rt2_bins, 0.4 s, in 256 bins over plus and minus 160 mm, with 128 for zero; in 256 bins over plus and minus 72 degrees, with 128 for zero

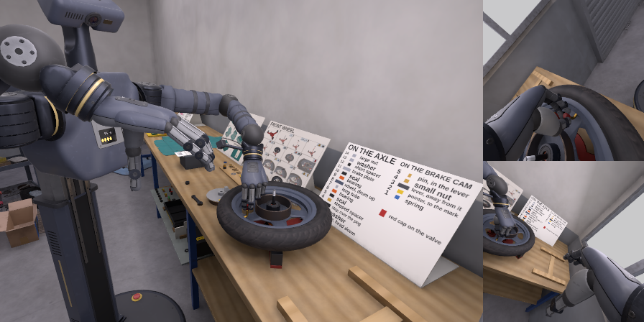R 469 -240 367, 21 15 -97, 79 55 26, 96, tips 15 -11 124, 21 103 125, 4 105 126, -13 105 122, -28 103 103. L 490 120 124, 0 1 -100, -33 94 1, 3, tips 15 -38 124, 24 -57 125, 6 -55 125, -10 -43 56, -22 -42 51. Base. Camera 694 -568 523, -29 89 -34, 95 32 2

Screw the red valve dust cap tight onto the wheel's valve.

0 128 128 128 128 128 128 0 128 128 128 128 128 128 128 128 128 128 128 128 128 128 128 128 128 128 128 128 58 255 128 128 128 128 128 128 128 128 128 128 128 128 128 128 128 128 128 128
